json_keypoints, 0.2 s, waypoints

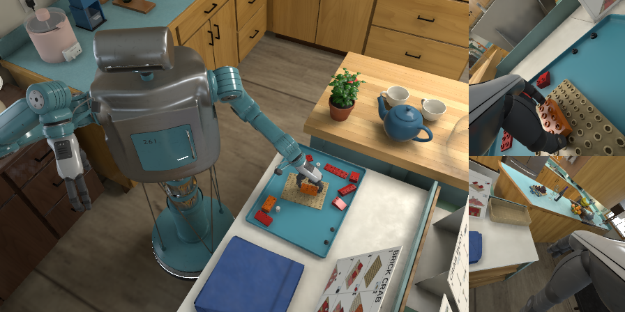R 442 -166 1370, 0 0 -100, 100 0 0, 96, tips 15 -12 123, 21 106 124, 4 106 125. L 249 498 851, 2 2 -100, -55 -83 -2, 38, tips 14 -10 124, 14 -82 125, 6 -45 63. Base. Camera 1043 119 2130, -62 8 -78, 19 98 -6
{"right": {"points": [442.2, -165.8, 1490.3, 384.2, -165.7, 1370.3, 500.2, -165.6, 1370.3], "thumb": [15.0, -12.0, 123.1], "index": [21.2, 105.6, 124.3], "middle": [4.0, 106.3, 125.3]}, "left": {"points": [247.6, 496.4, 970.6, 233.3, 474.2, 850.0, 265.7, 522.7, 851.3], "thumb": [13.9, -10.1, 124.1], "index": [14.2, -82.2, 125.1], "middle": [6.5, -44.9, 63.0]}, "base": [0.0, 0.0, 0.000]}

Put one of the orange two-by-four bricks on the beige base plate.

{"right": {"points": [443.1, -164.3, 1490.5, 385.1, -164.3, 1370.5, 501.1, -164.2, 1370.5]}, "left": {"points": [248.4, 497.3, 966.7, 237.1, 479.9, 846.4, 261.6, 516.7, 846.9], "thumb": [14.9, -17.1, 124.0], "index": [15.2, -75.2, 125.1], "middle": [6.5, -45.0, 63.0]}}
